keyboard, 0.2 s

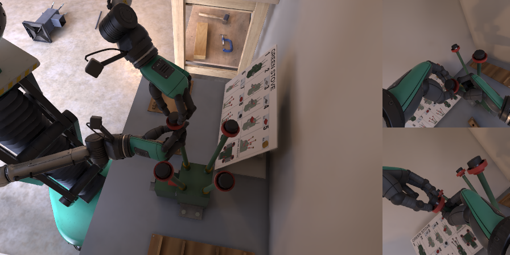R -12 540 308, 76 2 65, 64 -17 -75, 0, tips 17 46 122, 25 52 126, 5 41 118, -10 43 56, -22 42 51. L -31 482 309, 11 98 -16, -86 17 48, 26, tips 16 -26 124, 25 -68 126, 6 -66 126, -9 -42 56, -22 -42 51. Base. Camera 883, 2 87 49, 100 -2 0

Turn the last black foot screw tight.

L> a2 k3 q23 j4 z6 thumb 0 1 0 index 0 -3 -1 middle 0 -3 -1 ring -1 0 4 little 0 2 3
